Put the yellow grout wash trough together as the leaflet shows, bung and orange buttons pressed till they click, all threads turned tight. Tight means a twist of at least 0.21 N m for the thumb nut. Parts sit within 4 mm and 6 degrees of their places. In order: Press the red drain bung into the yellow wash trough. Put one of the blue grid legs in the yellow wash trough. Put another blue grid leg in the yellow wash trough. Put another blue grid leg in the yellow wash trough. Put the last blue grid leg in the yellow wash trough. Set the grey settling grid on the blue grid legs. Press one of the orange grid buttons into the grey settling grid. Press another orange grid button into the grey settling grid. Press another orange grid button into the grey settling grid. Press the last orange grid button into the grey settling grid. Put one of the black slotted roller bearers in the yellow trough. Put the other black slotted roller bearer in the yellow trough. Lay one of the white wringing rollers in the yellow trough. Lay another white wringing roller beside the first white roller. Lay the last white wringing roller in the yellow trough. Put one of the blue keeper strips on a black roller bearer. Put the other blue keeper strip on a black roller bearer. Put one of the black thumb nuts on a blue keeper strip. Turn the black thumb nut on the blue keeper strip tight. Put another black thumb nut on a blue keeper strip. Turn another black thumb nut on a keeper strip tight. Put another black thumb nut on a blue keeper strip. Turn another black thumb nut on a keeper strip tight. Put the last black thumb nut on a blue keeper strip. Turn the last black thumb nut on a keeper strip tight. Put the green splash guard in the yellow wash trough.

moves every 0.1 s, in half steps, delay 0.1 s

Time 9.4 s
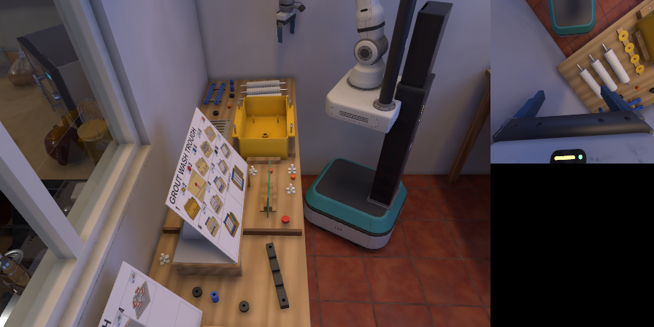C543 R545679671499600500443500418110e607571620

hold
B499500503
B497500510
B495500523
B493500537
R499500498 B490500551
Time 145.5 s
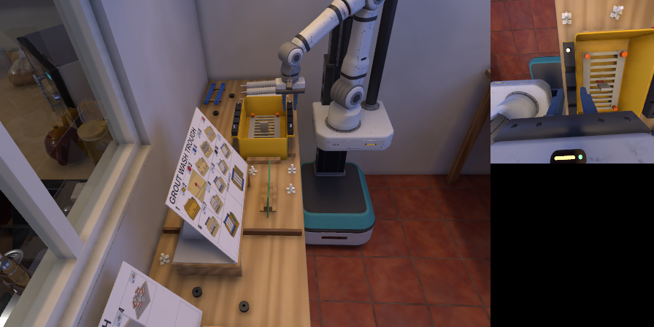C543 R537698542499600499400499501030e614606583

R483494614502458499500
R482508620502456499500
R483516621502454499500
R484518623502454499500
R484520623502454499500
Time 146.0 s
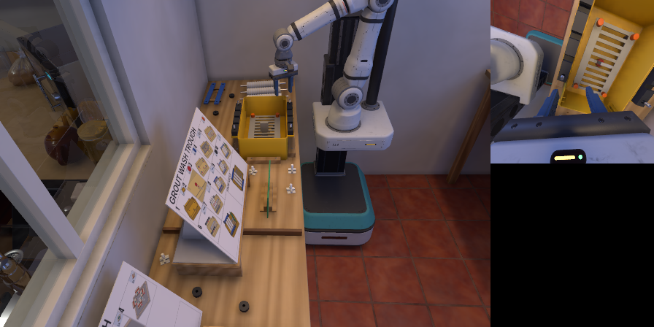C543 R533698573500600498407499462052e621607579

R484520623502454499500
R483520621503452501500
R481520622503452501500
R482520624503454501500
R482520624502454499500
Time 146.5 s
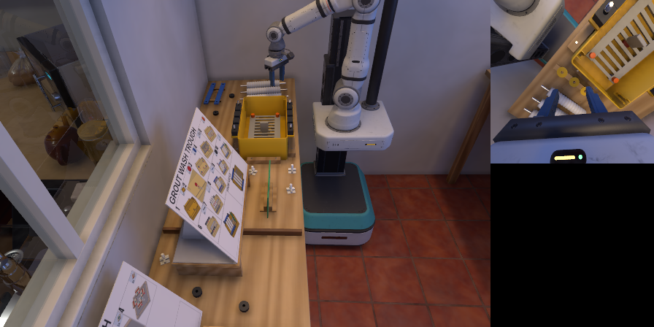C543 R528703605500600498432499427052e609606576

R482520624500454500500
R482520624501454502500
R482522624503454501500
R483524621503454501500
R482532620503456501500
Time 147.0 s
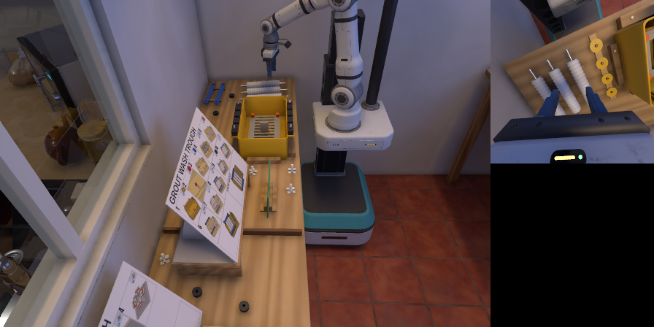C543 R523708638500600498468499405052e591607587

R483540614503458501500
R485554597502464499500
R489564572502472499500
R493560539501484502500
R498548513
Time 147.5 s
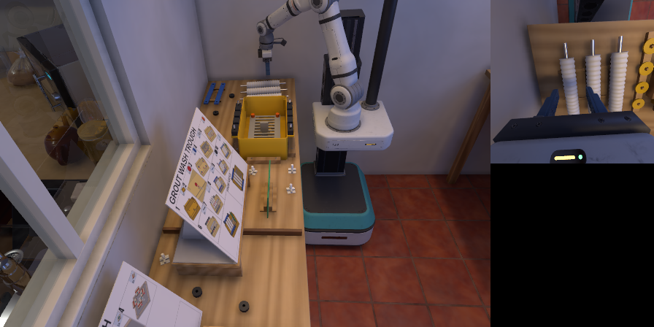C543 R520721663501600499499499400052e577614605

R500528500
hold
hold
hold
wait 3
R497522502502500499500
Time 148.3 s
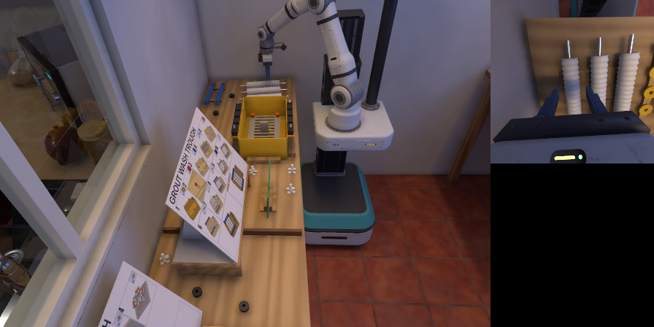C543 R520726663500600499500499400052e574615608

R497546502
R497552502
R500542500
R500534500
R500528500
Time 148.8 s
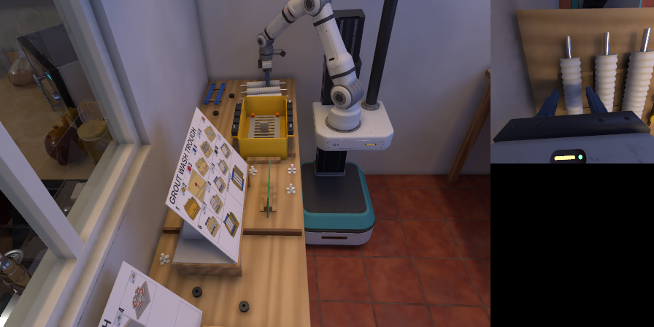C543 R519735664500600500500500400052e570618612

R500518500
hold
hold
R500498500500500500460
R500498500500500500460
R500500500500500500460
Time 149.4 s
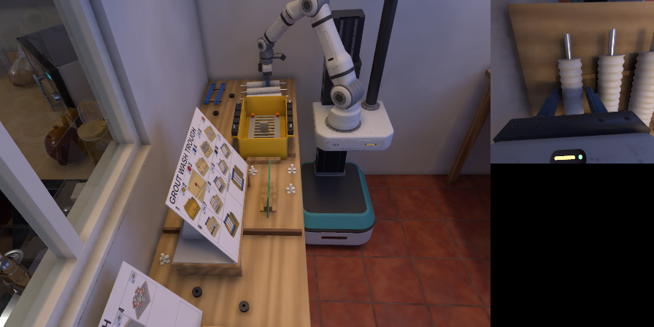C543 R519739664500600500500500400052e569619614

R500500500500500500460
R500500500500500500460
hold
hold
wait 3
R499462498
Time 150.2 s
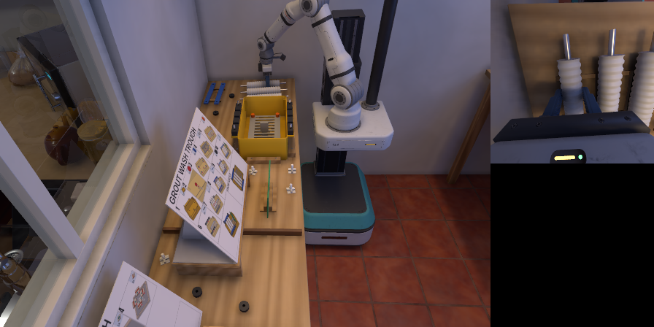C543 R519739664500600500500500400039e569619614

R500422496
R500392479
R499384459
R497392432500502500500
R499406410
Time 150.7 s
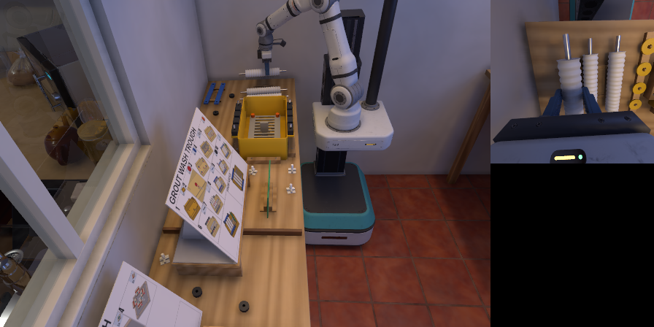C543 R519713655500600500500500400039e580611600

R497426393500502500500
R498442381499502498500
R496456375499502498500
R495468373
R498476369498502501500
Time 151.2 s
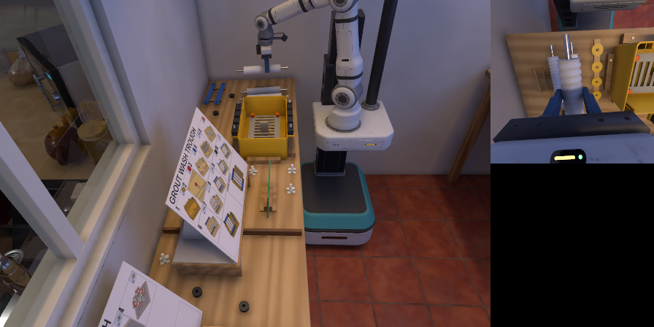C543 R518699627501600501498501400039e592607585

R497482368498504501500
R497488368
R494492367
R496494366498502501500
R496496366498504501500
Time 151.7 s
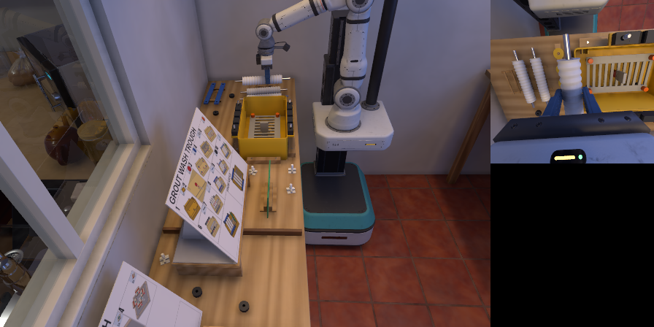C543 R517695592500600501496501400039e603606578

R497502368
R495510373497502499500
R496524391
R497536416498502501500
R498544453
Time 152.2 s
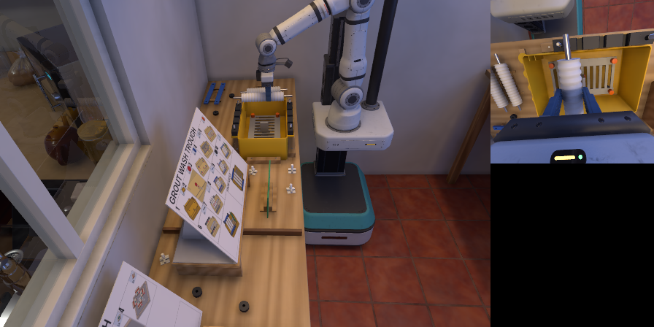C543 R517698560501600501494501400039e603606577

R499542482
R498528497
R500510500500500500500
hold
hold
hold
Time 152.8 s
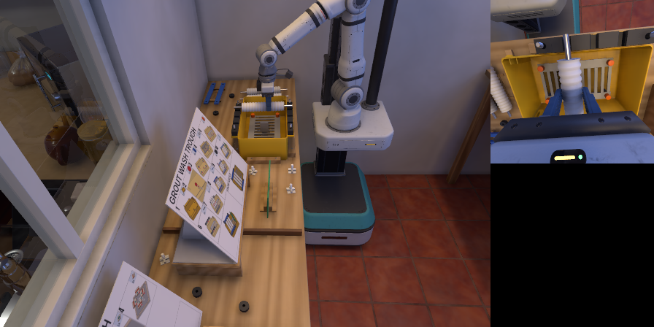C543 R517705556500600500493500400039e598606576

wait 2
R501508502500502500500
R502516503
R502520503
R501518502
R500516500
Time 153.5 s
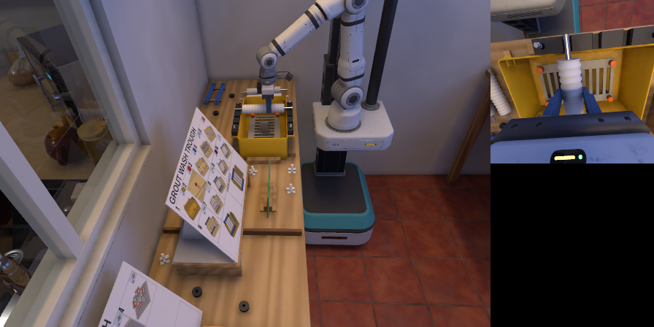C543 R517709557501600500492500400039e597606576

R499514498
R500508500
R500502500
hold
hold
R500500500500500500510
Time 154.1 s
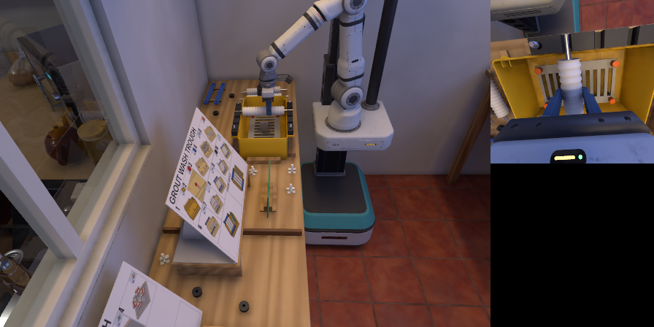C543 R517711557501600500492500400039e595606575

R500500500500500500507
hold
hold
hold
hold
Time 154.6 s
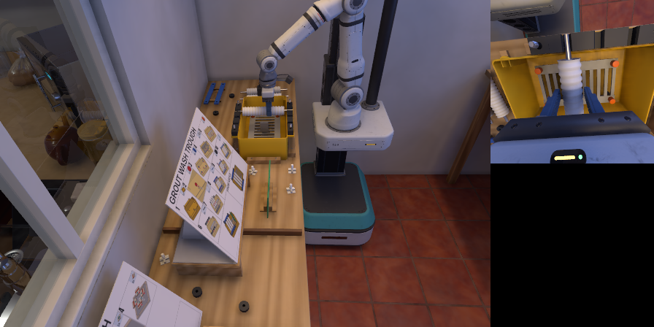C543 R517712557501600500492500400046e595606575

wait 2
R500470500
R500440504
R502440524
R502460547500500500506
R503482580500498500500
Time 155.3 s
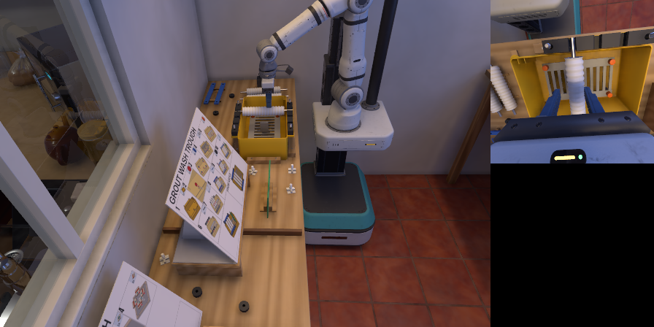C543 R517701560500600500492500400046e600606577

R503498607
R503514621500498500500
R504524623500496500500
R504528623502496499500
R504530623502496499500
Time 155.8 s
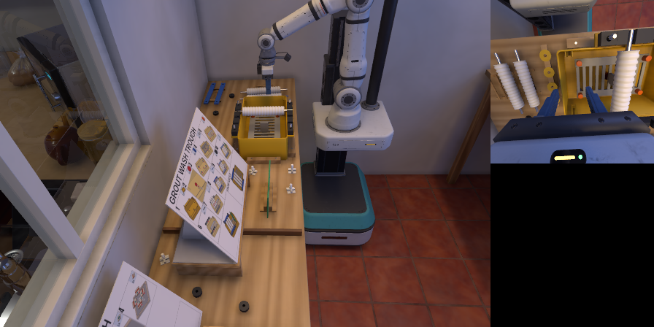C543 R518703589500600499495499400052e603606578

R502534622
R504536623502498499500
R503536624502496499500
R502536622
R501538617503498501500
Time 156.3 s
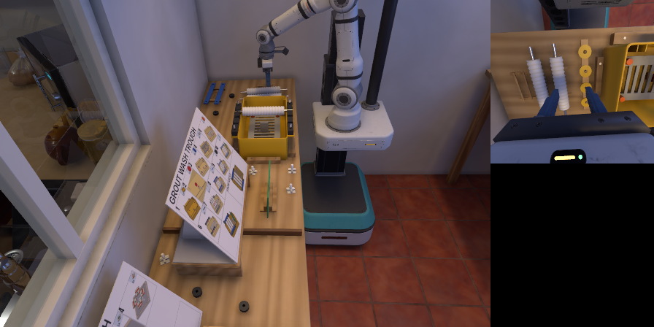C543 R519712622501600499498499400052e592607584

R504538609503496501500
R504536590
R502534566
R500534535
R500534512500500500500
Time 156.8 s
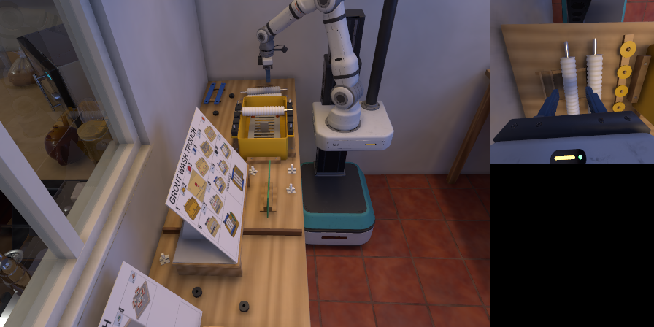C543 R519723646500600500500500400052e579611598

R500522500
hold
hold
hold
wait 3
R498524501
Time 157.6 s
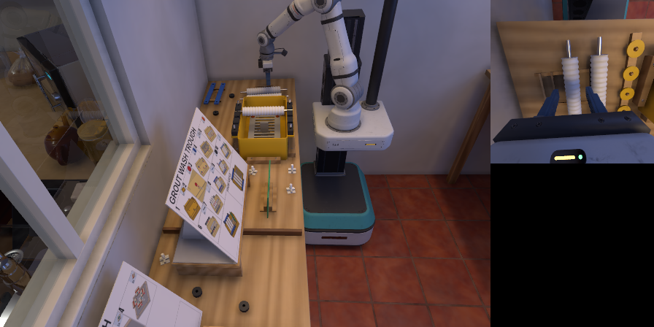C543 R520725646500600500500500400052e578612599

R497548502
R498554501500498500500
R500542500
R500534500
R500530500
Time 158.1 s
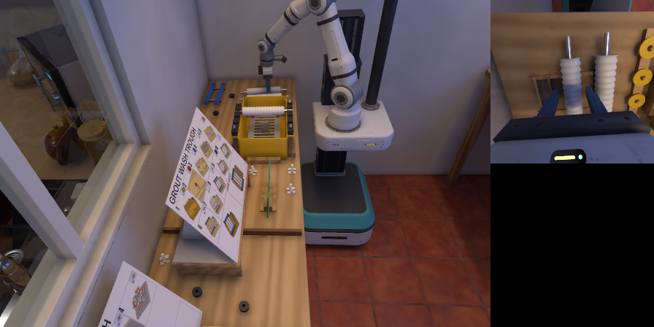C543 R519735647500600500501500400052e573614603

R500518500
hold
hold
R499500498500500500460
R499500498500500500460
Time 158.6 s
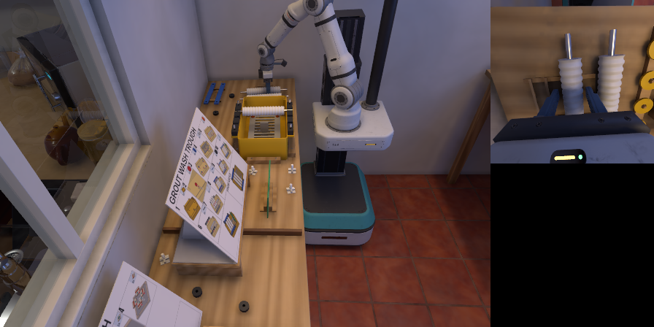C543 R519739647500600500501500400052e571615605

R500500500500500500460
R500500500500500500460
R500500500500500500490
R500500500500500500490
R500500500500500500490
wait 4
R500462500
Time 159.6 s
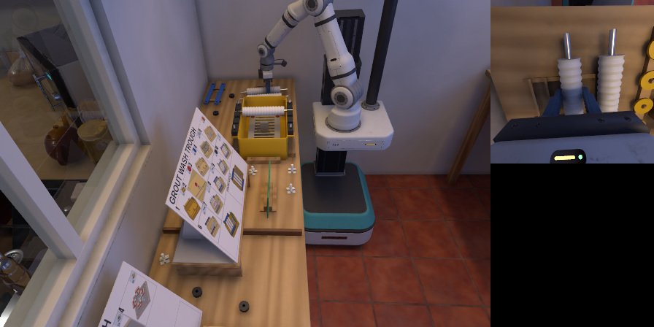C543 R519739647500600500501500400039e571615605

R500424496503500501500
R501396481505502501500
R500388461507502500500
R498398434511502498500
R497418411518502499500
